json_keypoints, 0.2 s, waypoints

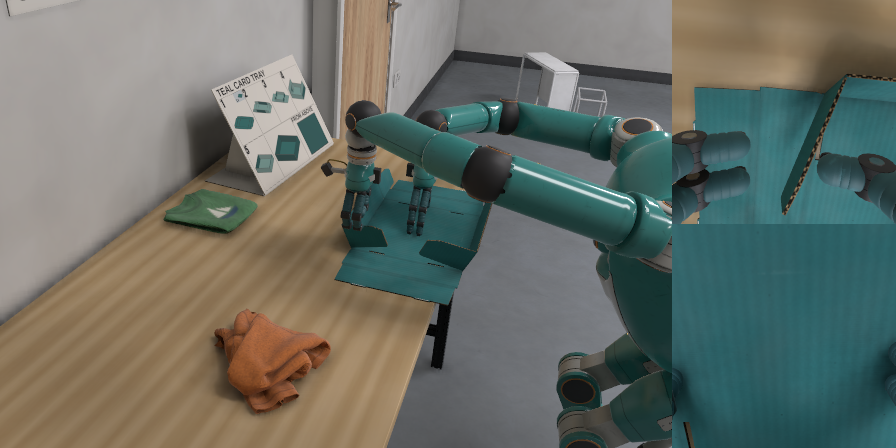R 559 -98 816, 0 0 -100, 2 100 0, 126, tips 0 -75 146, 12 74 147, -12 74 146. L 663 132 895, 0 0 -100, 0 -100 0, 37, tips 0 27 129, 12 -27 130, -12 -27 130. Base. Camera 383 1286 1548, 24 -84 -48, -96 -29 3
{"right": {"points": [559.4, -98.1, 936.3, 557.5, -170.9, 816.1, 560.9, -24.9, 816.4], "thumb": [0.0, -74.9, 145.7], "index": [11.5, 74.2, 146.8], "middle": [-11.5, 74.1, 146.2]}, "left": {"points": [663.2, 132.3, 1015.2, 663.4, 103.4, 895.2, 663.2, 160.6, 895.1], "thumb": [0.0, 27.5, 129.4], "index": [11.5, -26.8, 130.4], "middle": [-11.5, -27.0, 130.4]}, "base": [0.0, 0.0, 0.000]}

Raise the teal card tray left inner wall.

{"right": {"points": [559.7, -98.1, 927.0, 557.2, -166.6, 807.1, 560.5, -29.8, 806.9], "thumb": [0.0, -68.4, 147.7], "index": [11.5, 69.2, 147.8], "middle": [-11.5, 70.8, 147.4]}, "left": {"points": [635.5, 151.4, 1018.2, 638.7, 122.9, 898.2, 632.6, 179.4, 898.1], "thumb": [0.0, 27.4, 129.4], "index": [11.5, -26.9, 130.3], "middle": [-11.5, -26.4, 130.5]}}
